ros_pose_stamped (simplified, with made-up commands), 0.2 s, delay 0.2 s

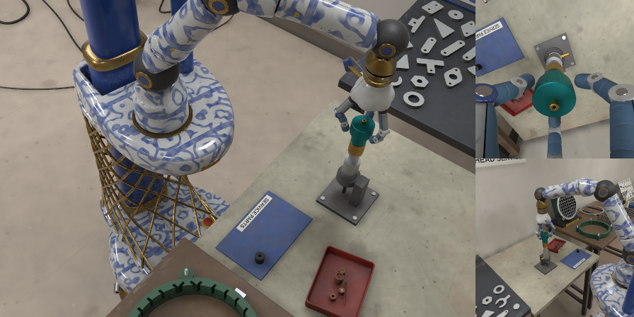R 485 276 271, -1 1 -100, 60 80 0, 58, tips 0 -37 146, 32 18 147, -32 18 147. Base. Camera 983 -476 1213, -49 39 -78, 60 80 2
pose: {position: {x: 0.4854, y: 0.2764, z: 0.2711}, orientation: {x: -0.315, y: -0.949, z: -0.001, w: 0.005}}
gripper: {position: 0.0582}
thumb: {thumb_x: 0.0000, thumb_y: -0.0371, thumb_z: 0.1463}
index: {index_x: 0.0321, index_y: 0.0184, index_z: 0.1466}
middle: {middle_x: -0.0323, middle_y: 0.0184, middle_z: 0.1466}
base: {forward: 0.0000, left: 0.0000, turn_left: 0.000}

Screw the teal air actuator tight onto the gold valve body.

pose: {position: {x: 0.4856, y: 0.2766, z: 0.2716}, orientation: {x: 0.092, y: -0.996, z: 0.000, w: 0.005}}
gripper: {position: 0.0579}
thumb: {thumb_x: 0.0000, thumb_y: -0.0366, thumb_z: 0.1462}
index: {index_x: 0.0326, index_y: 0.0186, index_z: 0.1465}
middle: {middle_x: -0.0320, middle_y: 0.0185, middle_z: 0.1465}
